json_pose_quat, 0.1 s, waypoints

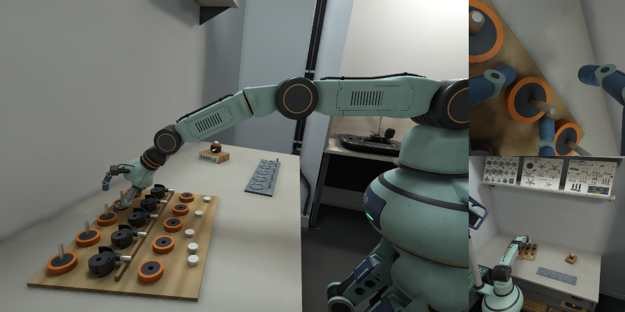R 819 186 43, 62 13 -77, 56 -77 32, 69, tips 0 -43 147, 37 21 147, -36 21 146. Base. Camera 340 711 391, 23 -93 -29, -96 -26 9
{"arm": {"position": [0.819, 0.186, 0.043], "rotation": [0.052, 0.879, 0.338, 0.333], "gripper": 0.069, "thumb": [0.000, -0.043, 0.147], "index": [0.037, 0.021, 0.147], "middle": [-0.036, 0.021, 0.146]}, "base": [0.000, 0.000, 0.000]}

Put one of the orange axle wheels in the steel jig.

{"arm": {"position": [0.819, 0.186, 0.041], "rotation": [0.050, 0.881, 0.338, 0.327], "index": [0.037, 0.022, 0.147], "middle": [-0.037, 0.021, 0.147]}}
